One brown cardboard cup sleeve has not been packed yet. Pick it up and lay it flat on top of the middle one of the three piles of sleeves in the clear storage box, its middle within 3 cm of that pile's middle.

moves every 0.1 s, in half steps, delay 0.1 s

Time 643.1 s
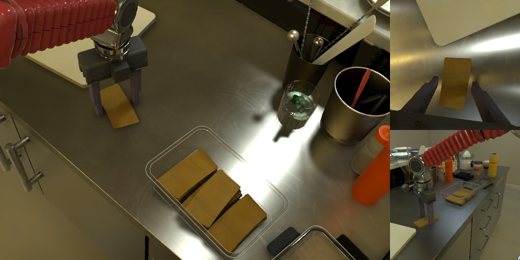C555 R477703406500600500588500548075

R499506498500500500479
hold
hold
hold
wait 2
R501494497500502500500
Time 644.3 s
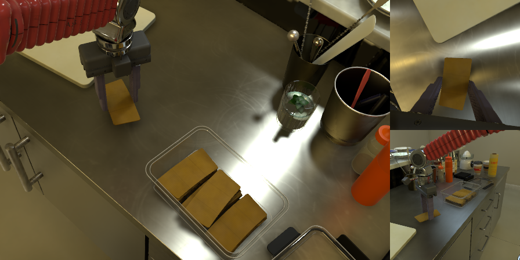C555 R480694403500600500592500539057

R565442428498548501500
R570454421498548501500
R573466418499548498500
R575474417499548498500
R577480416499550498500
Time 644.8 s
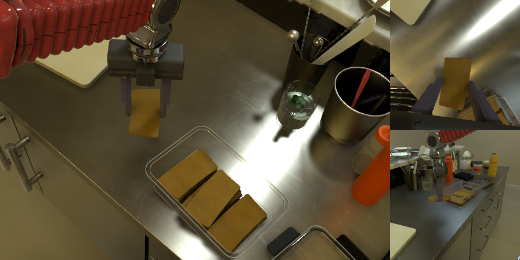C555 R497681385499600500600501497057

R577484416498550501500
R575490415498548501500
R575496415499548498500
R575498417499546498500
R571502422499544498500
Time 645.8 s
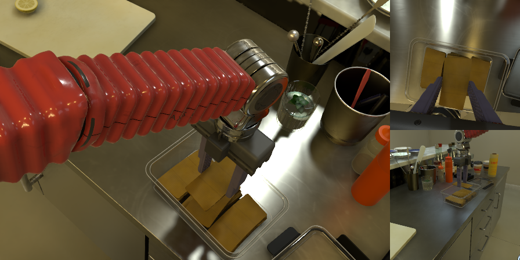C555 R531679349499600500572501430057

hold
hold
R496514505
R492530510
R492548510
R496554505
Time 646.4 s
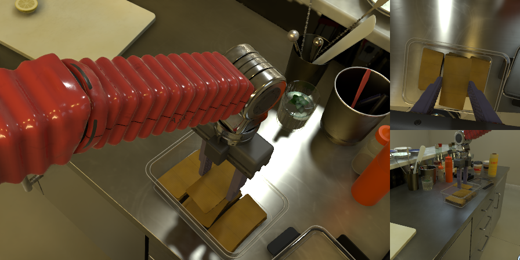C555 R530683349500600500571500430057

R498552501
R497542499
R498528501
R498516501
hold
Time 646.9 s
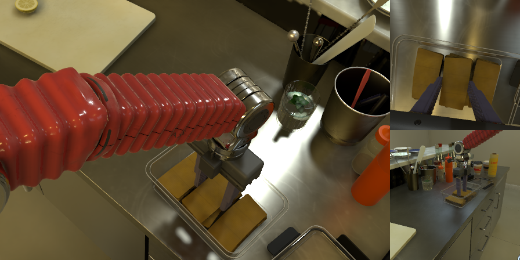C555 R530695350500600500571500430057

R499500498
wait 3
R500498500500500500510
R500498500500500500509
hold
hold
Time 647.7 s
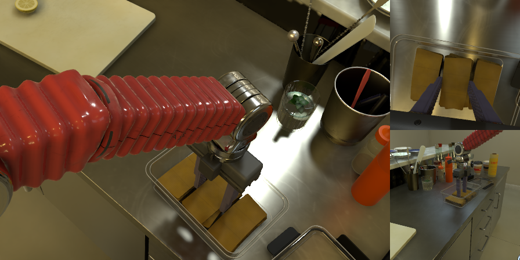C555 R530696349500600500571500430057

hold
hold
R498494501
R498480501
R500462500
R500438500
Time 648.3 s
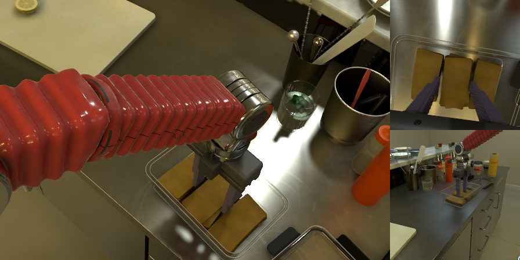C555 R530694350500600500571500430066

R500418500500500500517
R500406500
R499404498
R499418498
R498438501
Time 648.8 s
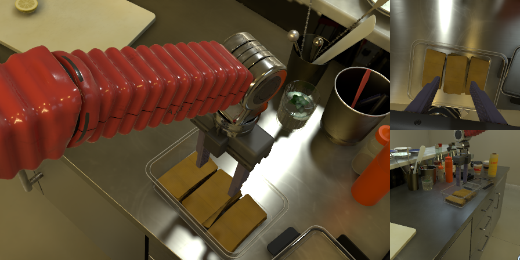C555 R530675350500600500571500430072

R500468500
hold
hold
R498498501
hold
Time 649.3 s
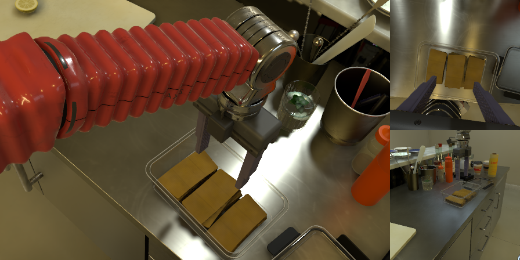C555 R530667349500600500571500430083

hold
hold
hold
hold
hold
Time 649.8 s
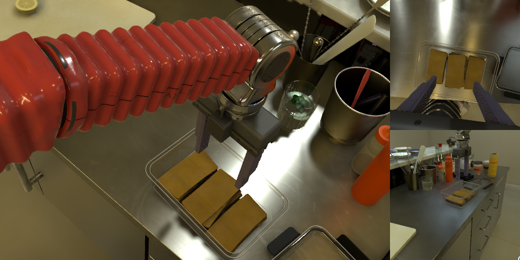C555 R530667350500600500571500430083

hold
hold
hold
hold
hold
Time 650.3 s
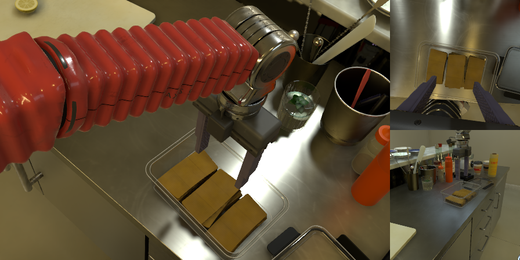C555 R530667350500600500571500430083

done
